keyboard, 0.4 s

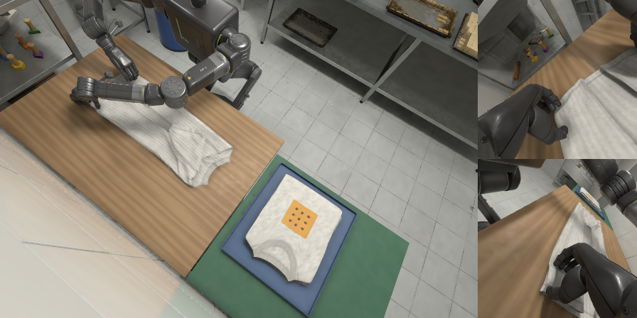R -414 926 845, 2 100 -1, 81 -2 -58, 42, tips 14 15 125, 21 73 126, 4 72 125, -12 72 122, -28 74 109. L -542 927 662, -3 100 2, 81 3 -58, 40, tips 14 -18 124, 21 -74 125, 4 -72 125, -12 -73 122, -28 -76 109. Base. Camera 945, 10 91 41, 99 -11 0

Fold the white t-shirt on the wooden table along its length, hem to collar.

R> d5 s3 x15 thumb 1 3 0 index 0 -6 0 middle 0 -6 0 ring 0 -8 0 little 0 -6 0 L> d4 s4 x13 thumb 1 -4 0 index 0 5 0 middle 0 6 0 ring 0 6 0 little 0 7 0
